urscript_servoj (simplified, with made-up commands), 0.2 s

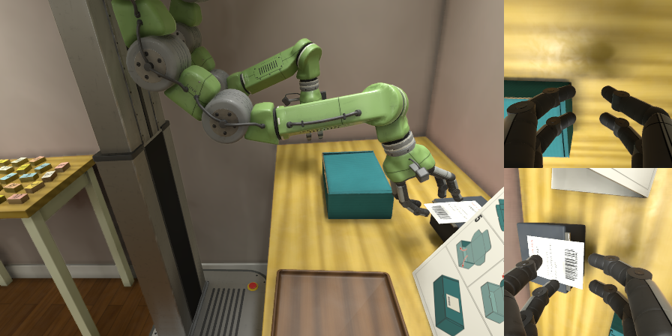R joints 1 5 29 63 154 87 -33, 631 -211 103, 41 -2 -91, -91 -13 -41, 54, tips 18 -61 147, 18 8 147, -18 8 146, -18 -46 150. L joints -4 -24 41 94 130 134 43, 415 178 135, 8 0 -100, 2 100 0, 30, tips 18 23 147, 18 -23 146, -18 -23 146, -18 23 146. Torso joints 811. Base. Camera 366 -829 521, -15 88 -44, 99 12 -10
right: servoj([0.0179, 0.0858, 0.5051, 1.1067, 2.6859, 1.5103, -0.5777])
right: rq_move(146)
right: set_thumb([0.018, -0.061, 0.147])
right: set_index([0.018, 0.008, 0.147])
right: set_middle([-0.018, 0.008, 0.146])
right: set_ring([-0.018, -0.046, 0.150])
left: servoj([-0.0641, -0.4246, 0.7200, 1.6325, 2.2706, 2.3337, 0.7535])
left: rq_move(195)
left: set_thumb([0.018, 0.023, 0.147])
left: set_index([0.018, -0.023, 0.146])
left: set_middle([-0.018, -0.023, 0.146])
left: set_ring([-0.018, 0.023, 0.146])
set_torso([0.811])
set_base([0.000, 0.000, 0.0000])

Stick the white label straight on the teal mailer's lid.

right: set_thumb([0.018, -0.062, 0.147])
right: set_ring([-0.018, -0.057, 0.148])
left: set_thumb([0.018, 0.022, 0.147])
left: set_index([0.018, -0.022, 0.146])
left: set_ring([-0.018, 0.023, 0.147])
